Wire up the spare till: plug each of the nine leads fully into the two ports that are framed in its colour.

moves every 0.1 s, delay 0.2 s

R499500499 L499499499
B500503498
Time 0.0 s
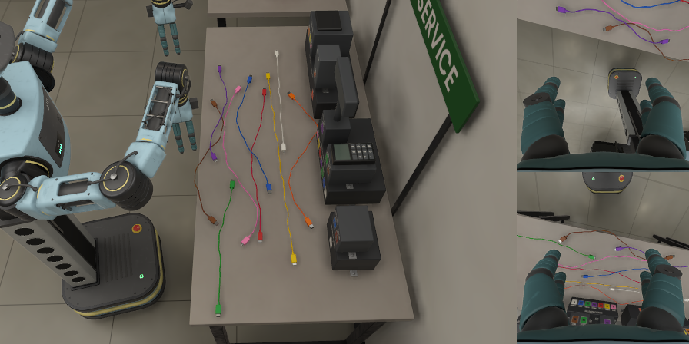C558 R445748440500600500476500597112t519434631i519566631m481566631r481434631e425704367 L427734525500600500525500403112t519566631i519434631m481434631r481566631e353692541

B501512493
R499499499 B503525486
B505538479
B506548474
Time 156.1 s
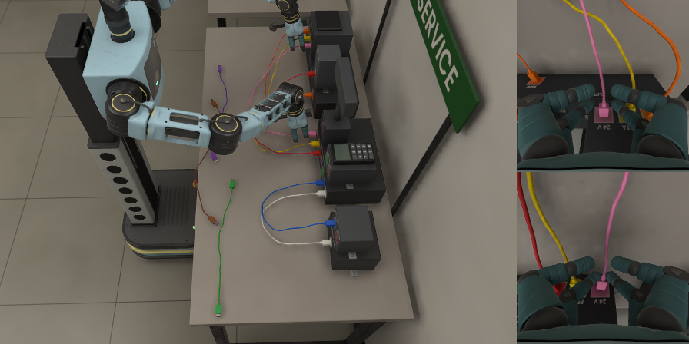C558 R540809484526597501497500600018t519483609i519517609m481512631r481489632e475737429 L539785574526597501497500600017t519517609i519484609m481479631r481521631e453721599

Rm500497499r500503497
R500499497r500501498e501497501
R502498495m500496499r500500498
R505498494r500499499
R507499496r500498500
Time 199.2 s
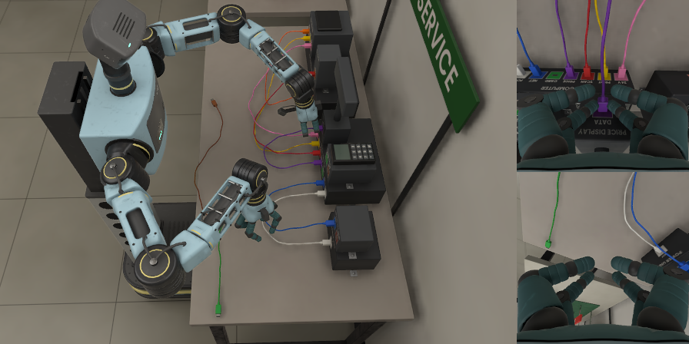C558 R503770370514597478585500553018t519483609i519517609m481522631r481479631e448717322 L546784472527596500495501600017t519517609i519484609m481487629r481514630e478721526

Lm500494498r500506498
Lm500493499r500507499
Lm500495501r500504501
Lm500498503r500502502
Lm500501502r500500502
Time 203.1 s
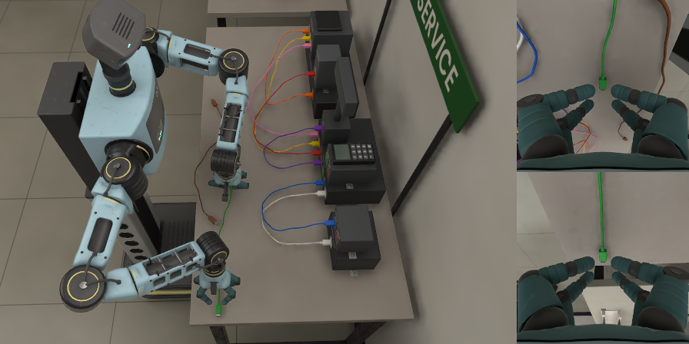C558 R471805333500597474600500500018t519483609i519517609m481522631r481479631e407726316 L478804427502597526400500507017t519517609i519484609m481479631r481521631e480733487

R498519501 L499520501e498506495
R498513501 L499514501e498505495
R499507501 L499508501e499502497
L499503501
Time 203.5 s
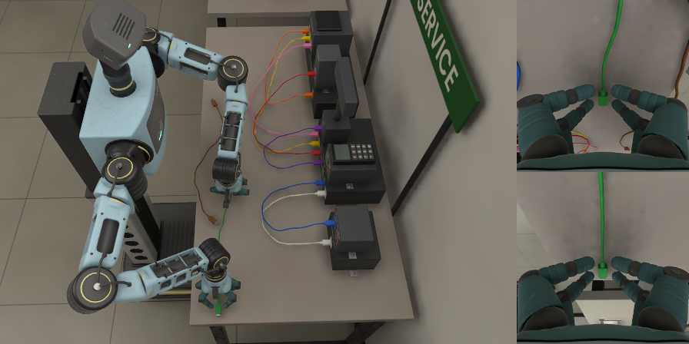C558 R471813333500597474600500501018t519483609i519517609m481522631r481479631e411726315 L478813427502597526400500508017t519517609i519484609m481479631r481521631e479736485

hold
R499499501
hold
Rm500492500r500507500
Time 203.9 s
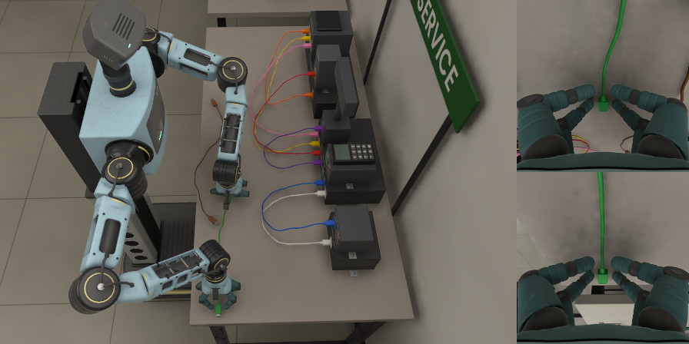C558 R471815333500597474600500501018t519483609i519517609m481522631r481479631e412726315 L478815427502597526400500508017t519517609i519484609m481479631r481521631e479736485

Rm500485495r500515495
Rm500485495r500515495
Rm500486494r500515494
Rm500486494r500514494
hold
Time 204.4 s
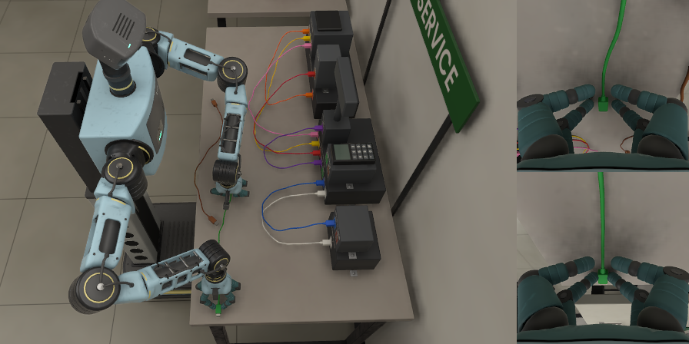C558 R471815333500597474600500501018t519483609i519517609m481513629r481486630e411726315 L478814427502597526400500508017t519517609i519484609m481479631r481521631e479736485

hold
Rr500514494
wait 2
Lm500509500r500491500
Lm500515495r500485495
Lm500515495r500485495
Lm500514494r500485494
Lm500514494r500486494
hold
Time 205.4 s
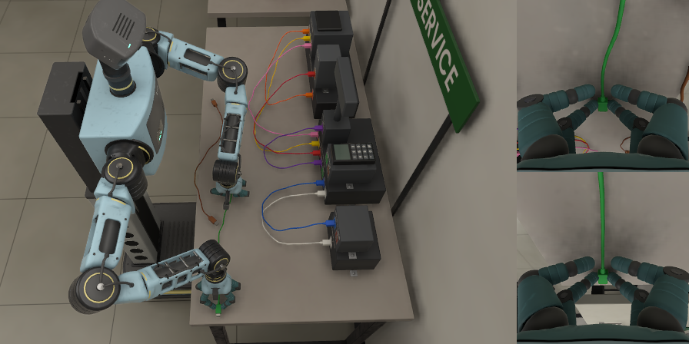C558 R471815333500597474600500501018t519483609i519517609m481513629r481486630e411726315 L478815427502597526400500508017t519517609i519484609m481486629r481513630e479736485

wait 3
R499490501 L500490501
R500480502499499500500 L501480501500501500500
R503465507499494500500 L508467503500508500500
R506453512500489500500 L517460506500517500500
R510441518500482500500e491502502 L526456508500527500500
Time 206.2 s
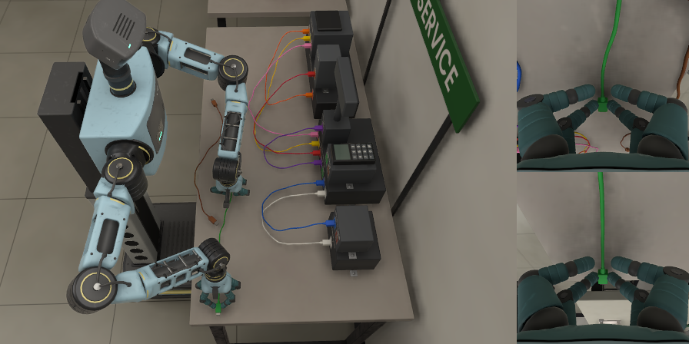C558 R472809334501597474600500503018t519483609i519517609m481513629r481486630e409726316 L479809427503597526400500510017t519517609i519484609m481486629r481513630e480734486

R514434524500476500500e496503500 L534457511500534500500
R521435532500472500500 L540463512500538500500
R527441539500470500500 L546471514500539500500
R536453547499469500500 L551481516501539499500
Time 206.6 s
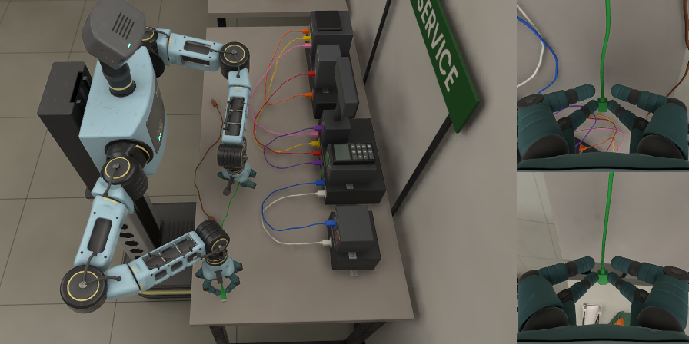C558 R477789341507597475596500528018t519483609i519517609m481513629r481486630e407727316 L489795429511597522410500544017t519517609i519484609m481486629r481513630e482725492

R542466554499468500500 L554490517501539499500e501488522
R546480559500468500500 L556499518500539499500e501495520
R548490561500469500500 L555507518500539500500e500499520
R548496561501469500500 L552518518500539500500
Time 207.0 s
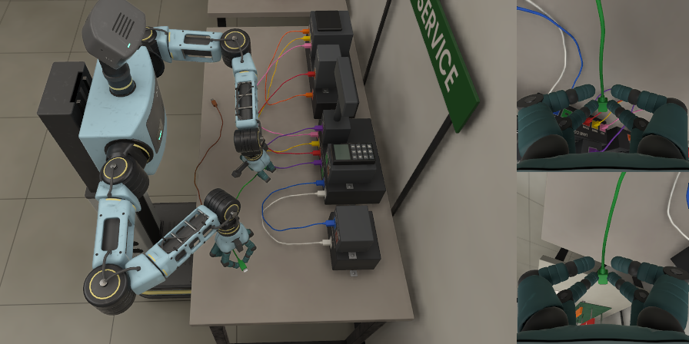C558 R490776358515596479580501560018t519483609i519517609m481513629r481486630e428722316 L508790434520597515439500579017t519517609i519484609m481486629r481513630e482720500

R548498560501470500500 L547528516500539499500
R543499554501472499500e555488528 L541535514500534499500
R537499547501477499500 L535535510499528499500
R528499535501483499500 L528529507499519499500
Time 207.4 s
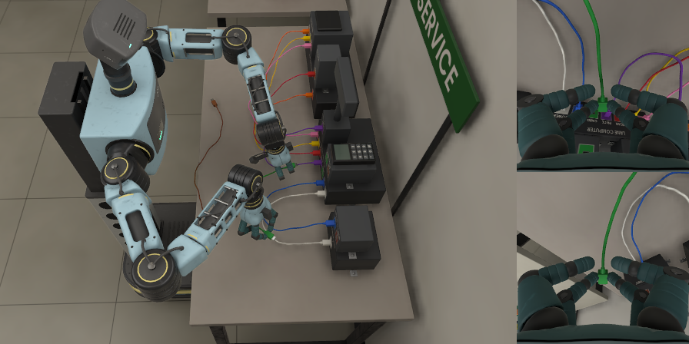C558 R507775378521597485554501584018t519483609i519517609m481513629r481486630e451718324 L525798440524597505480500598017t519517609i519484609m481486629r481513630e482724505

R519499524501489499500 L520522504
R510500514 L510513502500504499500
R504500507500497499500 L503506500
hold
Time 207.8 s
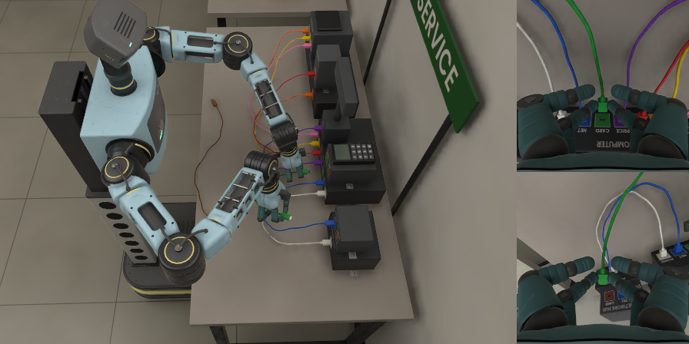C558 R515775387523597489540500592018t519483609i519517609m481513629r481486630e459716330 L534807441525597501496500600017t519517609i519484609m481486629r481513630e482730503

R499499501
hold
L500499501
R499499501 L506500502500501499500
L513500503500502498500
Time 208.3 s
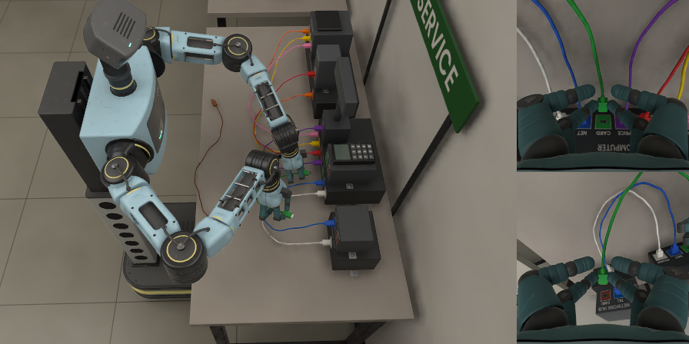C558 R516775388524597490539500592018t519483609i519517609m481513629r481486630e460716330 L534807441526597501497500600017t519517609i519484609m481486629r481513630e482730503

L519501503499502497500
L521501503499502497500
L518500503
L513499502
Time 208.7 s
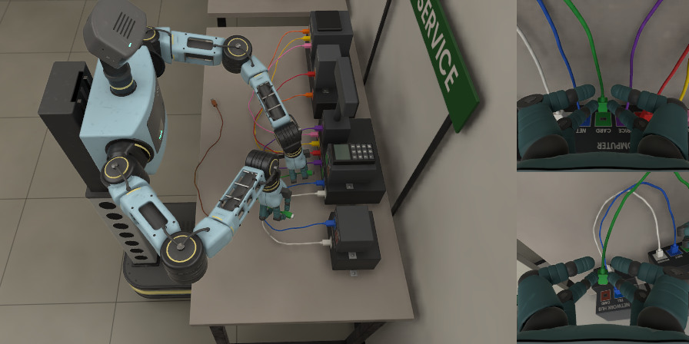C558 R516775388524597490539500592018t519483609i519517609m481513629r481486630e460716330 L539808442527596500498500600017t519517609i519484609m481486629r481513630e482731501

L507499502
L504499501
L503499501
L503499501
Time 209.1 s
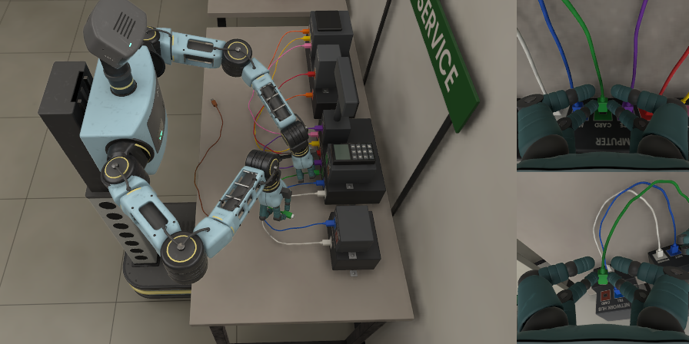C558 R516775388524597490539500592018t519483609i519517609m481513629r481486630e460716330 L544808442528596499500501600017t519517609i519484609m481486629r481513630e482732499

hold
hold
hold
L503501502
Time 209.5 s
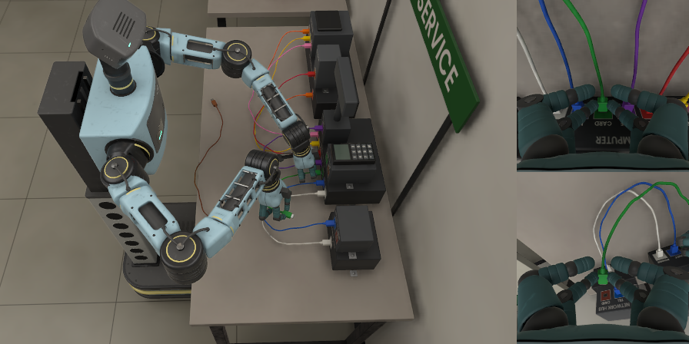C558 R516775388524597490539500592018t519483609i519517609m481513629r481486630e460716330 L545807442529596499499501600017t519517609i519484609m481486629r481513630e482733499

L504501502
L505501502
L506500502
L506501502
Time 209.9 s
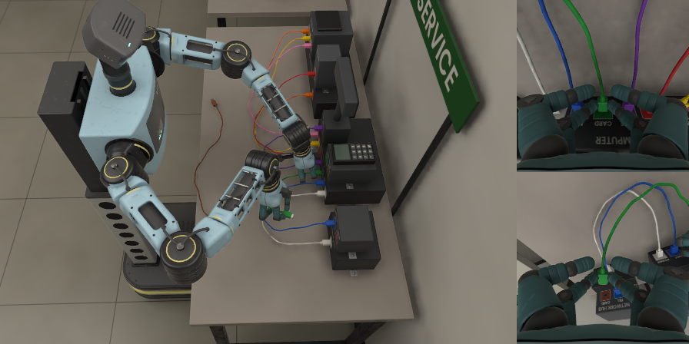C558 R515775388524597490539500592018t519483609i519517609m481513629r481486630e460716330 L545808442529596499500501600017t519517609i519484609m481486629r481513629e481733498

L506501502
L506501502
L507501502
L507502502
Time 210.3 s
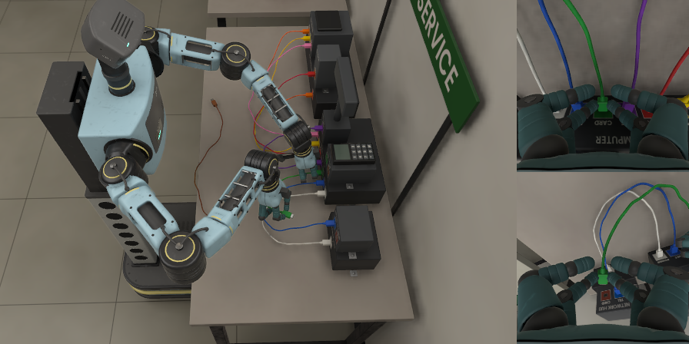C558 R515775388524597490539500592018t519483609i519517609m481513629r481486630e460716330 L546808442529596499500501600017t519517609i519484609m481487629r481513629e481733497

L505501502
L506502502
L507502502
hold
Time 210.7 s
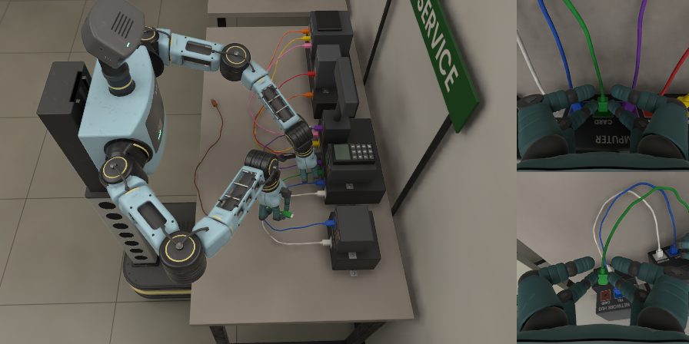C558 R515775388524597490539500592018t519483609i519517609m481513629r481486630e460716330 L547808442529596499500501600017t519517609i519484609m481487629r481513629e481734496

hold
hold
L502501502
L498499502
L498499501
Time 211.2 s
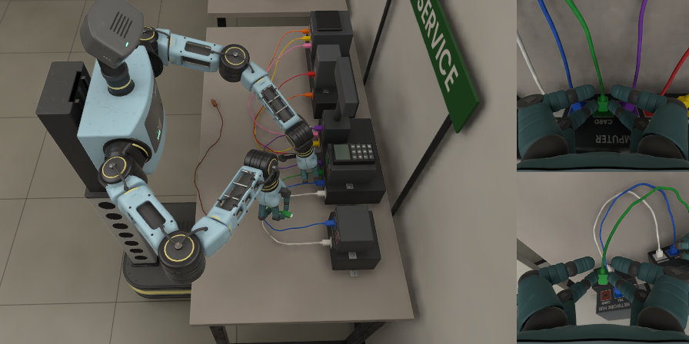C558 R515774388524597490539500592018t519483609i519517609m481513629r481486630e460716330 L547808442529596499500501600017t519517609i519484609m481487629r481514629e481734496

hold
hold
hold
hold
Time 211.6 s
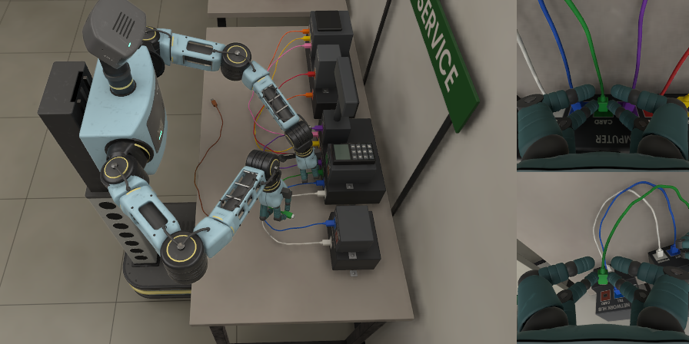C558 R516775388524597490539500592018t519483609i519517609m481513629r481486630e460716330 L547808442529596499499501600017t519517609i519484609m481487629r481514629e481733497

Lm500495500r500505500
Lm500493499r500507499
Lm500494498r500506498
Lm500493499r500507499
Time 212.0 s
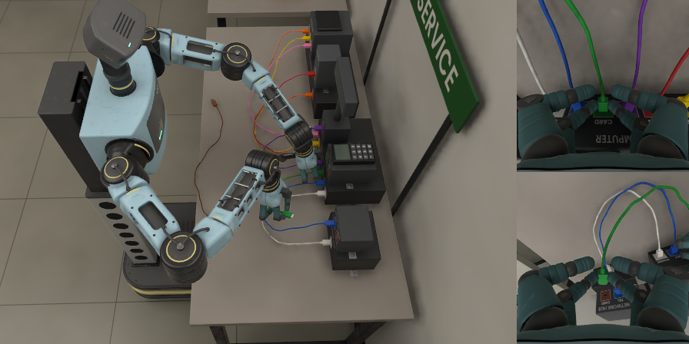C558 R516775388524597490539500592018t519483609i519517609m481513629r481486630e460716330 L547808442529596499499501600017t519517609i519484609m481485629r481515629e481733497

Lm500495501r500504501
L498499502m500498503r500502503
Lm500500502r500499502
Lm500501502r500499502
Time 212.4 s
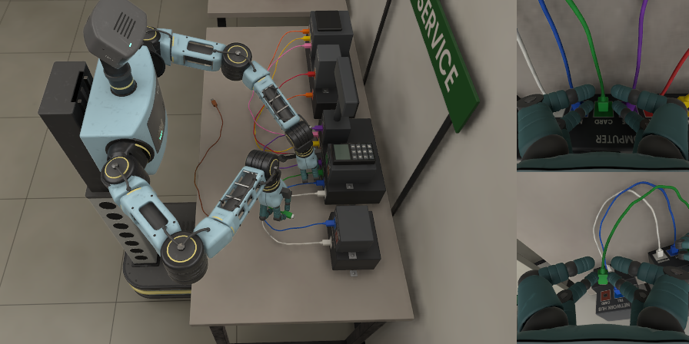C558 R516775388524597490539500592018t519483609i519517609m481513629r481486630e460716330 L547808442529596499499501600017t519517609i519484609m481478629r481522629e481733497

hold
hold
L494491501
L489481501500499500500e503486508
L483465505500496500500e503477519
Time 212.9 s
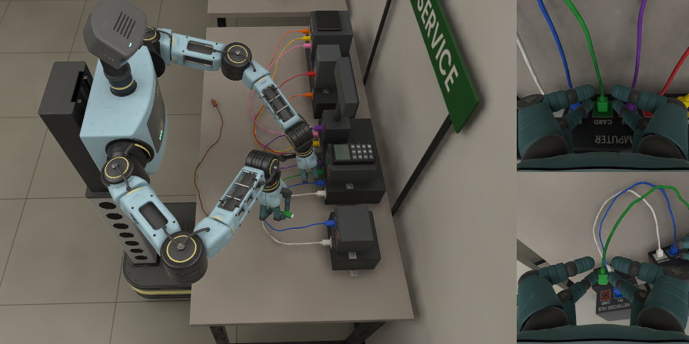C558 R516775388524597490539500592018t519483609i519517609m481513629r481486630e460716330 L546807442529596500499501600017t519517609i519484609m481479631r481522631e481733498

R499499503 L480453511500492501500e502470524
R500499509500498500500 L478441520500486501500e500465529
R502500518500496500500 L477435530500481501500e497461533
R505500531500493500500 L473441543500477501500
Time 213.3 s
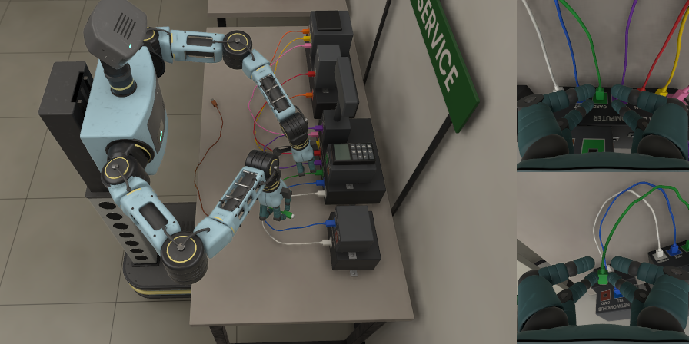C558 R516775388524597490539500592018t519483609i519517609m481513629r481486630e460716330 L541793445529596502492501600017t519517609i519484609m481479631r481522631e482723506

R507501544500490499500 L468452554500476501500
R510500557500487499500e533497536 L463467564500475502500
R512501566500485499500e536497545 L461479569500474502500
R513502571500484500500e536496553 L459487572500474502500
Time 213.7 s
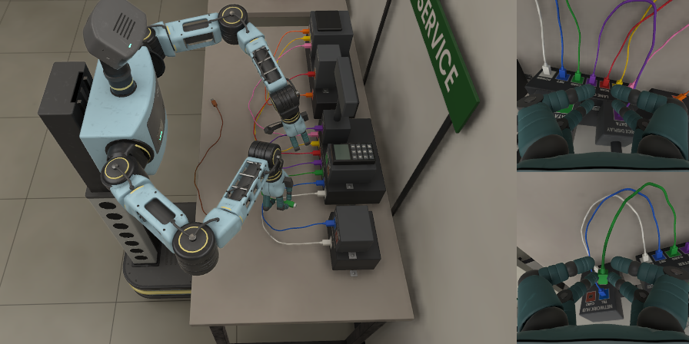C558 R519775401525597492529500596018t519483609i519517609m481513629r481486630e469716338 L531776461527596509465501594017t519517609i519484609m481479631r481521631e478713523

R514503572500483500500 L459492572500474502500
R516505569501483500500 L459493573501475502500
R518507564501484499500 L459494572501474502500e457500552
R521512550501487499500 L459494572501474502500e452503549
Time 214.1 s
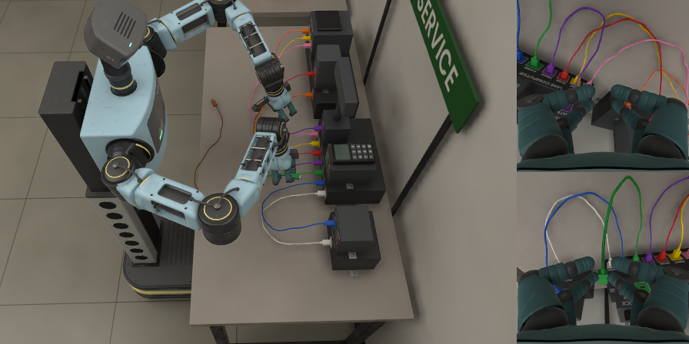C558 R524776425525597496510501599018t519483609i519517609m481513629r481486630e480715357 L518772485523596515439502580017t519517609i519484609m481479631r481521631e467711543

R522516534501490499500 L460495570500475502500e448504544
R520517517 L464495564500478502500
R516515506 L469496555500481501500
R510509500 L476497541501486501500
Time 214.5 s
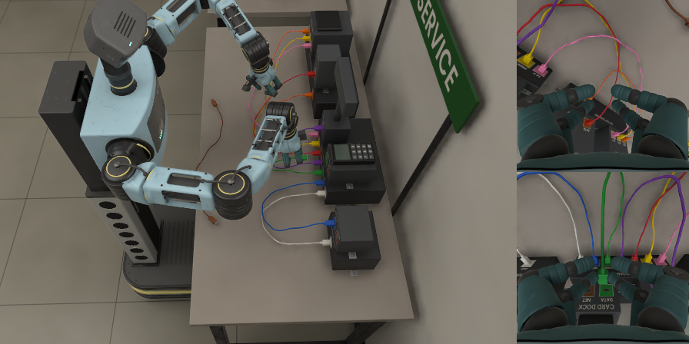C558 R531781440525597500497501600018t519483609i519517609m481513629r481486630e485719370 L505771510516597520420501559017t519517609i519484609m481479631r481521631e450712559

L483498528501490501500
L490498516
hold
hold
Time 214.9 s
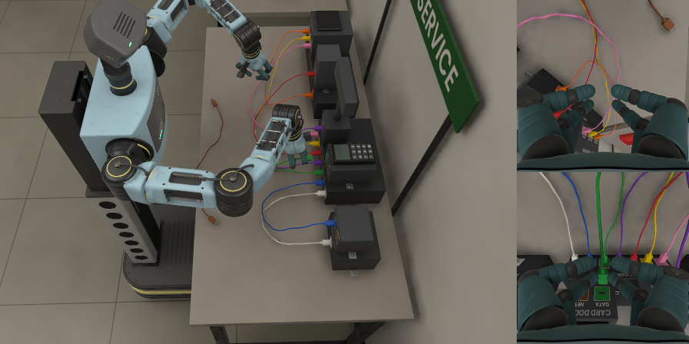C558 R534784440526597501497500600018t519483609i519517609m481513629r481486630e485720372 L498770521513597522412501548017t519517609i519484609m481479631r481521631e439715565

R499500499
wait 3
R499499498 L499500498
hold
hold
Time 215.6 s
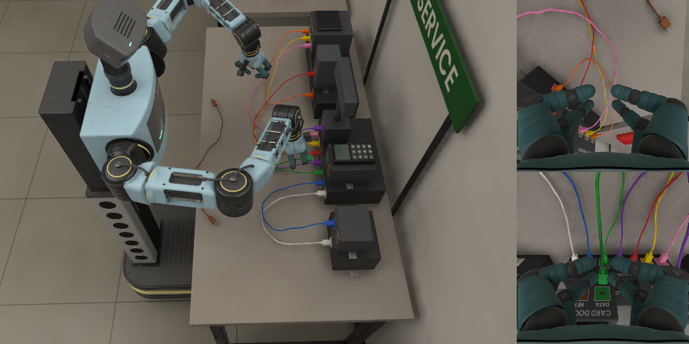C558 R534784440526597501497500600018t519483609i519517609m481513629r481486630e485720372 L498770522512597523412500548017t519517609i519484609m481479631r481521631e439715565

L499499498
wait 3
R505500498500500501500
R512500498
R519500499500500502500
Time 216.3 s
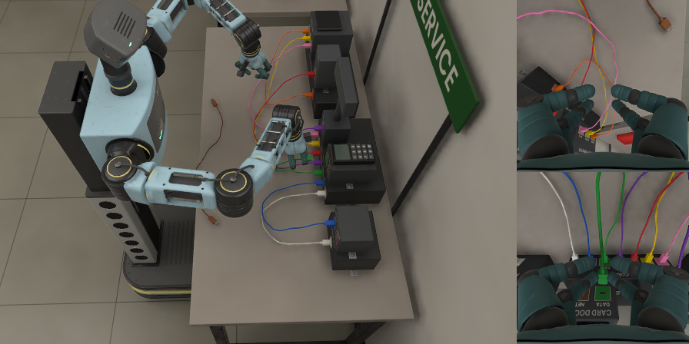C558 R534784440526597501497500600018t519483609i519517609m481513629r481486630e485720372 L498770522512597523412500548017t519517609i519484609m481479631r481521631e439715565

R522500499500500502500
R518500500
R513499499
R507499499
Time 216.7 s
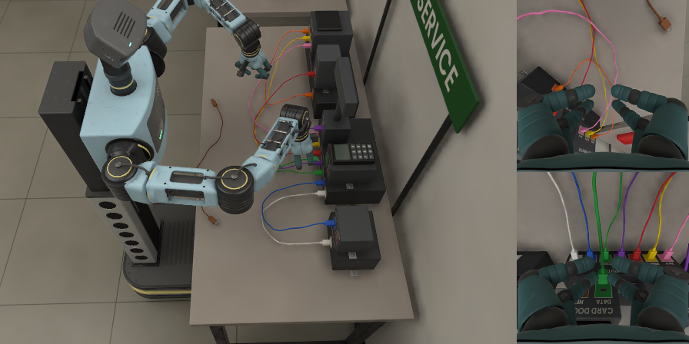C558 R541784440523597501497500600018t519483609i519517609m481513629r481486630e486722376 L498770522512597523412500548017t519517609i519484609m481479631r481521631e439715565

R505499498500500500500
R503499499
R503499499
hold
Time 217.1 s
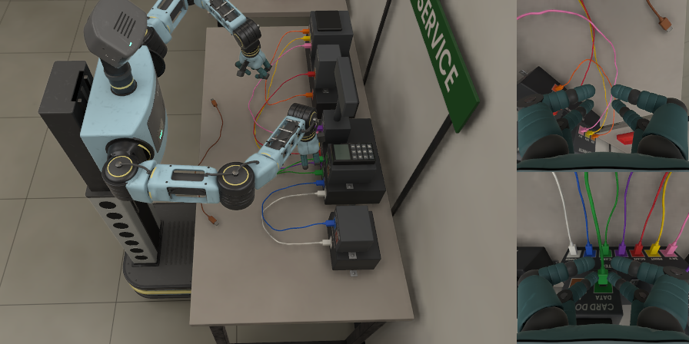C558 R544784440523597501497500600018t519483609i519517609m481513629r481486630e486722378 L498770522512597523412500548017t519517609i519484609m481479631r481521631e439715565

R501500499500500499500
hold
hold
hold
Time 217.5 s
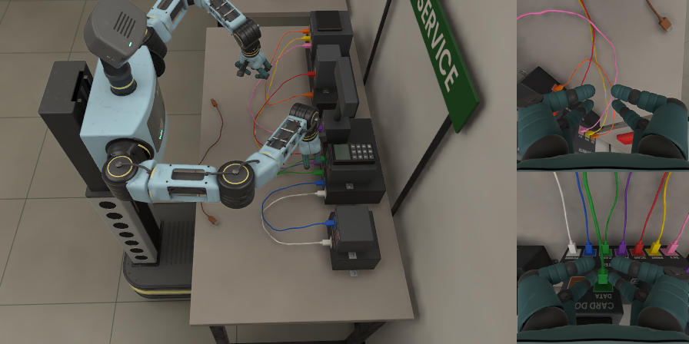C558 R545784440523597500497500600018t519483609i519517609m481513629r481486630e486722378 L498770522512597523412500548017t519517609i519484609m481479631r481521631e439715565

R501500499
R503500499
R504500499
R504500499
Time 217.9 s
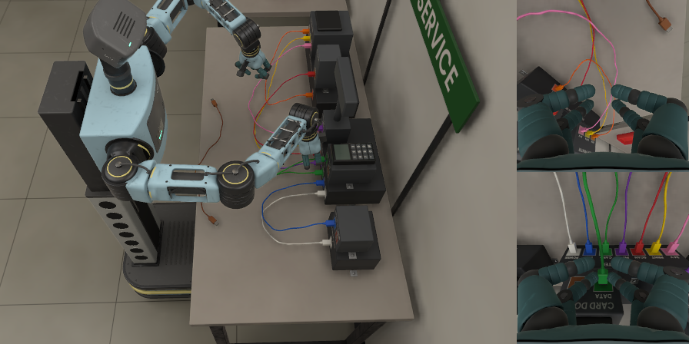C558 R545784440523597500497500600018t519483609i519517609m481513629r481486630e486722379 L498770522512597523412500548017t519517609i519484609m481479631r481521631e439715565

R504501499
R505501499
R505501499
R505501498
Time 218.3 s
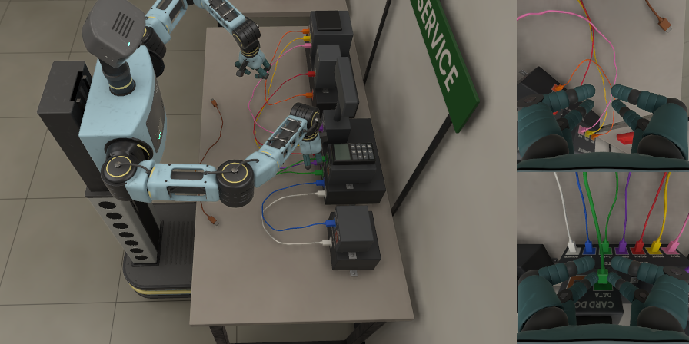C558 R546784440523597500497500600018t519483609i519517609m481513629r481486630e486723380 L498770522513597523412500548017t519517609i519484609m481479631r481521631e439715565

R506502498
R506502498
R507502499
R505501499
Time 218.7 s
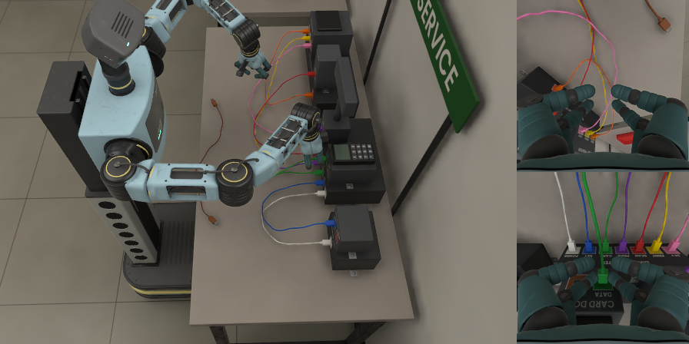C558 R546784440523597500497500600018t519483609i519517609m481513629r481487630e486723380 L497770522513597523412500548017t519517609i519484609m481479631r481521631e439715565

hold
hold
hold
hold
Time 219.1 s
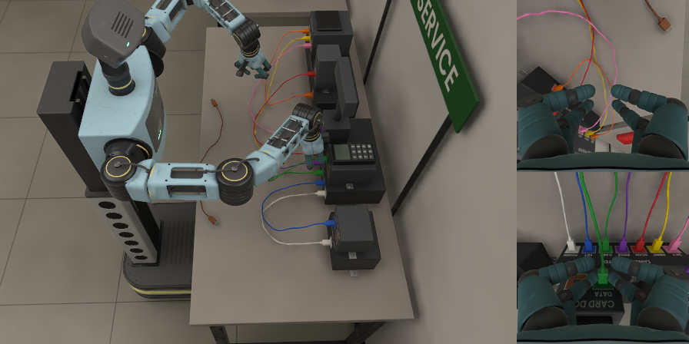C558 R547784440523597500497500600018t519483609i519517609m481513629r481486630e486723381 L497770522513597523412500548017t519517609i519484609m481479631r481521631e439715565

R506501498
R507502498
hold
hold
hold
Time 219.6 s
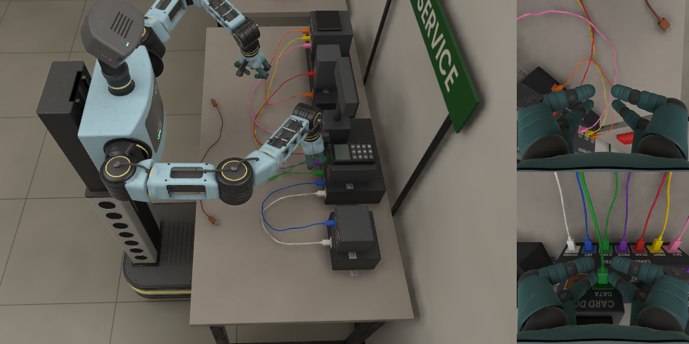C558 R547784440523597500497500600018t519483609i519517609m481513629r481486630e486723381 L497770522513597523412500548017t519517609i519484609m481479631r481521631e439715565

R502501498
R498500498e500495497 Le500499500
R498499498
hold
hold
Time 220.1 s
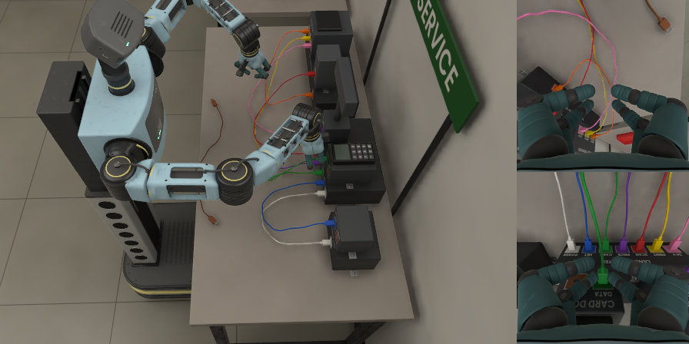C558 R547784440523597500497500600018t519483609i519517609m481513629r481487630e486722380 L498770522512597523412500547017t519517609i519484609m481479631r481521631e439715565

hold
Rm500507499r500492499
Rm500506498r500493499
R499500499m500506498r500494498
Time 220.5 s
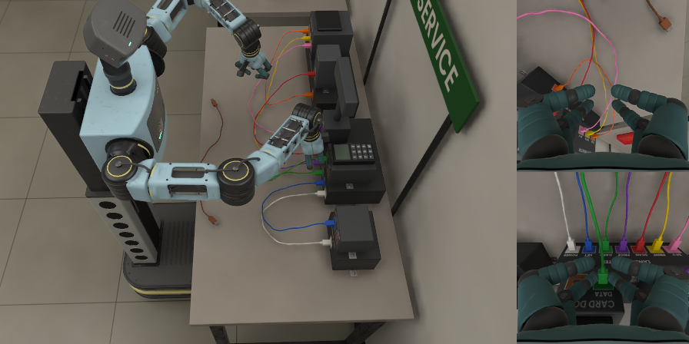C558 R547784440523597500497500600018t519483609i519517609m481514629r481487630e486722380 L498770522512597523412500548017t519517609i519484609m481479631r481521631e439715565

Rm500508499r500493500
Rm500504502r500497501
Rm500501502r500499502
Rm500498502r500501502
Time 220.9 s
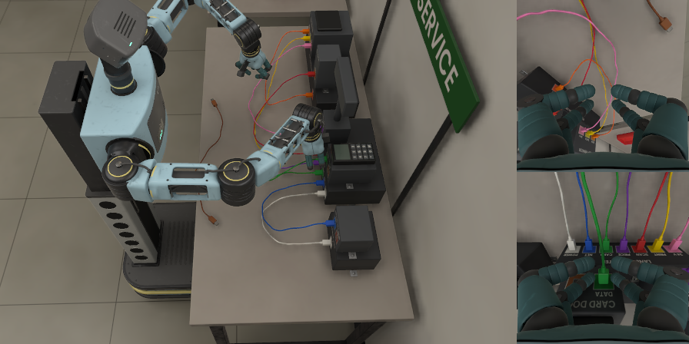C558 R547784440523597500497500600018t519483609i519517609m481521627r481479628e486722380 L498770522512597523412500548017t519517609i519484609m481479631r481521631e439715565

Rm500499502
hold
Rr500500501
Rm500500501
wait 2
R494491499 L496500504500497500500
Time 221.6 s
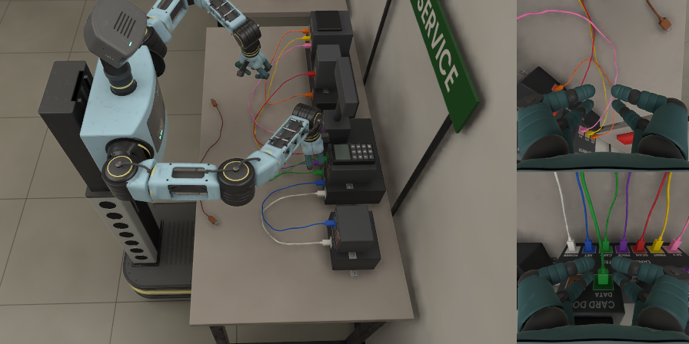C558 R547784440523597500497500600018t519483609i519517609m481522631r481479631e486722380 L498770522512597523412500548017t519517609i519484609m481479631r481521631e439715565

R486483499500501500500 L492500510500493500500
R469479502500504500500 L485501519500488500500
R452480505500508500500 L480502527500484500500
R435485510500515500500e497487485 L475503535500479500500
R424490513500520500500e498487493 L471504542501475500500
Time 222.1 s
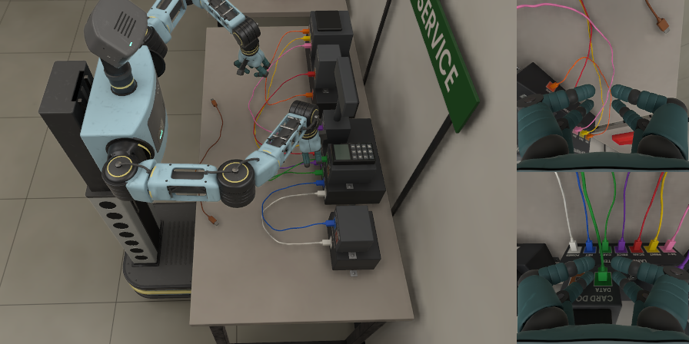C558 R541780440523597500499500600018t519483609i519517609m481521631r481479631e485718376 L495770526510597523408500540017t519517609i519484609m481479631r481521631e433717567

R418494514500523500500e499488501 L468504547501473500500
R416497515500524500500e500490509 L466504550501472500500
R416498515500525500500 L466504552501471500500
R416498515499525500500 L466504552501470500500
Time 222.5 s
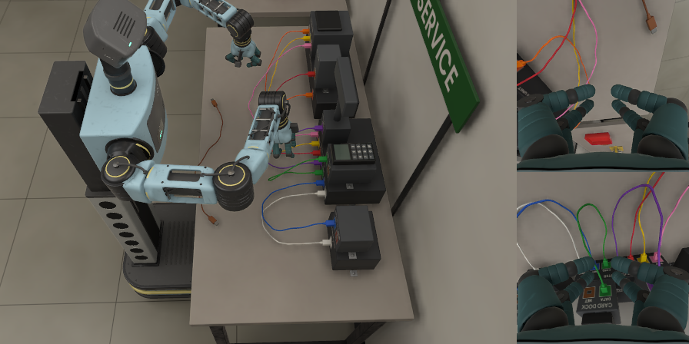C558 R516776445524597495521500598018t519483609i519517609m481521631r481479631e485714374 L486772541504597525401500512017t519517609i519484609m481479631r481521631e418722570

R417498515499525500500 L468504551501471501500
R418498515499524500500 L470504548501473501500
R425499514500522501500e499499539 L473504541501478501500e473511495
R435499511500520501500 L478503534501482500500e478510495
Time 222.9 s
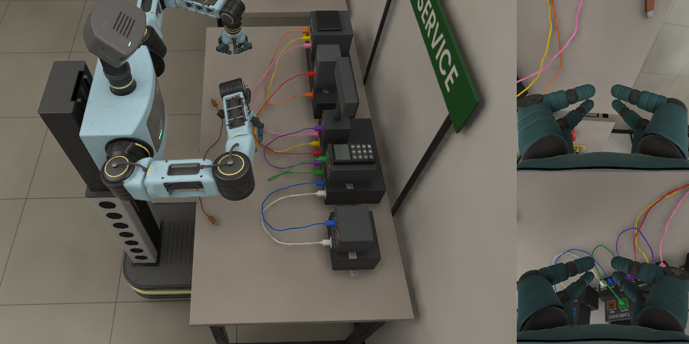C558 R488775451523597488548500587018t519483609i519517609m481521631r481479631e485713384 L474774559495597525402500478017t519517609i519484609m481479631r481521631e404727570

R450499508500515501500 L483502524501488500500
R464499505500510500500 L488501517501492500500
R479499502 L493499509501496500500
hold
